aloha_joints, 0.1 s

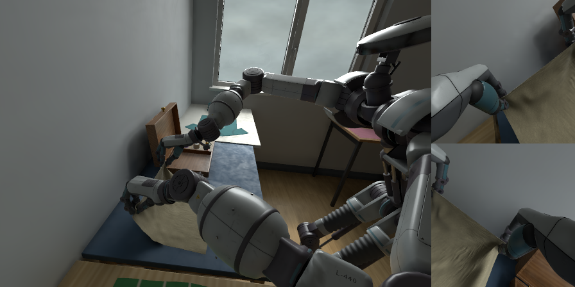R joints 121 32 -114 99 18 -49 96, 883 -13 914, 40 9 -91, 89 19 41, 0, tips 20 47 154, 29 61 154, 5 60 154. L joints 87 55 -68 99 31 -39 49, 886 257 910, 39 -9 -91, -89 19 -40, 0, tips 22 -48 154, 31 -64 155, 6 -59 154. Torso joints 428. Base. Camera 626 728 1401, 4 -90 -44, -99 -8 7
[1.525, 0.952, -1.188, 1.721, 0.539, -0.684, 0.863, 0.00, 0.022, -0.048, 0.154, 0.031, -0.064, 0.155, 0.006, -0.059, 0.154, 2.112, 0.554, -1.986, 1.721, 0.321, -0.855, 1.677, 0.00, 0.020, 0.047, 0.154, 0.029, 0.061, 0.154, 0.005, 0.060, 0.154, 0.428, 0.000, 0.000, 0.000]

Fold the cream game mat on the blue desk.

[1.424, 1.005, -1.124, 1.830, 0.365, -0.662, 0.989, 0.00, 0.023, -0.068, 0.147, 0.029, -0.050, 0.150, 0.006, -0.056, 0.152, 2.069, 0.603, -1.961, 1.832, 0.164, -0.945, 1.752, 0.00, 0.023, 0.066, 0.147, 0.029, 0.049, 0.150, 0.006, 0.055, 0.152, 0.428, 0.000, 0.000, 0.000]
